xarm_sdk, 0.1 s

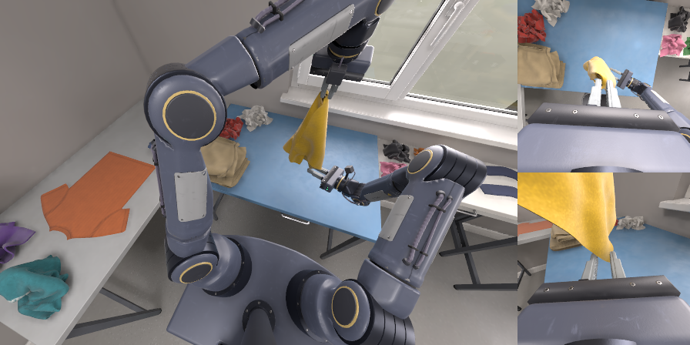R 542 -64 917, 40 90 -17, 91 -41 0, 22. L 509 -15 1292, 35 0 -94, 0 -100 0, 9. Base. Camera 41 22 1555, 53 18 -83, 32 -95 0
right.set_servo_cartesian([541.6, -63.9, 917.3, -179.1, -80.0, 64.9])
right.set_gripper_position(170)
left.set_servo_cartesian([508.7, -15.0, 1292.1, 179.9, -20.3, -0.2])
left.set_gripper_position(67)
base.move(0.0, 0.0, 0.0)

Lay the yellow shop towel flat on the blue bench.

right.set_servo_cartesian([541.7, -64.0, 917.2, -178.9, -80.0, 64.7])
right.set_gripper_position(171)
left.set_servo_cartesian([508.7, -14.8, 1292.2, 179.9, -20.3, -0.2])
left.set_gripper_position(32)
base.move(0.0, -0.1, 0.0)
